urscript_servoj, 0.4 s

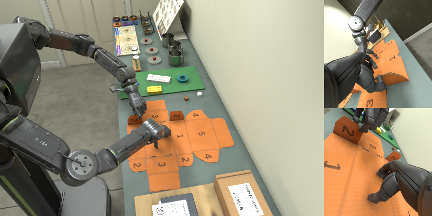R joints 50 26 -69 72 72 -46 -27, 556 -50 14, 1 1 -100, 47 88 1, 55, tips 10 3 104, 16 71 105, 3 71 105, -10 74 102, -24 76 91. L joints 42 43 -68 99 79 -37 -32, 472 63 56, 8 -21 -97, -34 92 -22, 13, tips 15 -23 87, 14 -61 91, 5 -36 63, -8 -34 55, -18 -33 50. Torso joints 832. Base. Camera 493 -759 889, 8 72 -69, 99 -13 -2
servoj([0.8644, 0.4462, -1.1979, 1.2535, 1.2491, -0.7949, -0.4749]) # right
rq_move(80) # right
set_thumb([0.010, 0.003, 0.104]) # right
set_index([0.016, 0.071, 0.105]) # right
set_middle([0.003, 0.071, 0.105]) # right
set_ring([-0.010, 0.074, 0.102]) # right
set_little([-0.024, 0.076, 0.091]) # right
servoj([0.7360, 0.7488, -1.1807, 1.7226, 1.3778, -0.6445, -0.5568]) # left
rq_move(214) # left
set_thumb([0.015, -0.023, 0.087]) # left
set_index([0.014, -0.061, 0.091]) # left
set_middle([0.005, -0.036, 0.063]) # left
set_ring([-0.008, -0.034, 0.055]) # left
set_little([-0.018, -0.033, 0.050]) # left
set_torso([0.832])
set_base([0.000, 0.000, 0.0000])

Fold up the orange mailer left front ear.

servoj([0.8581, 0.4321, -1.2049, 1.2257, 1.2543, -0.7924, -0.4922]) # right
rq_move(86) # right
set_thumb([0.012, 0.007, 0.104]) # right
set_index([0.017, 0.072, 0.105]) # right
set_middle([0.004, 0.072, 0.105]) # right
servoj([0.6964, 0.5785, -1.2270, 1.5794, 1.2581, -0.5791, -0.5217]) # left
rq_move(205) # left
set_thumb([0.015, -0.020, 0.090]) # left
set_ring([-0.008, -0.033, 0.055]) # left
set_little([-0.017, -0.033, 0.050]) # left
set_torso([0.830])
set_base([0.000, 0.000, -0.0007])
